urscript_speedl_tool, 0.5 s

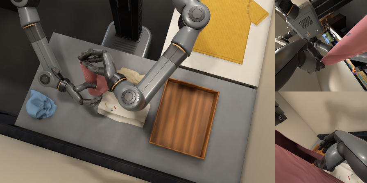R -176 880 177, 95 24 21, 22 1 -98, 30, tips 17 23 123, 26 70 124, 6 70 125, -15 70 121. L -182 666 244, -96 18 20, -20 0 -98, 0, tips 14 -42 123, 24 -49 125, 6 -51 125, -13 -48 121. Base. Camera 1165, 0 98 20, 100 0 0

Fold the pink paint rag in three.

speedl(in_tool([0.000, 0.000, 0.000, 0.00, 0.00, 0.00]), a=5) # right
rq_move(174) # right
set_thumb([0.000, 0.000, 0.000]) # right
set_index([0.000, 0.000, 0.000]) # right
set_middle([0.000, 0.000, 0.000]) # right
set_ring([0.000, 0.000, 0.000]) # right
speedl(in_tool([0.000, 0.000, 0.000, 0.00, 0.00, 0.00]), a=5) # left
rq_move(255) # left
set_thumb([0.000, 0.000, 0.000]) # left
set_index([0.000, 0.000, 0.000]) # left
set_middle([0.000, 0.000, 0.000]) # left
set_ring([0.000, 0.000, 0.000]) # left
set_base([0.000, 0.000, 0.000])
